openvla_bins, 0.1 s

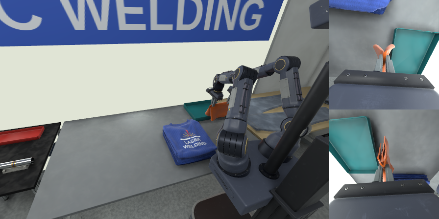R 522 -62 1240, -33 80 50, 31 59 -75, 8. L 383 -40 1199, -6 79 61, -31 -60 74, 7. Base. Camera 1614, 3 -84 -54

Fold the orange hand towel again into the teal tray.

128 128 128 128 128 128 10 128 128 128 128 128 128 12 128 128 128
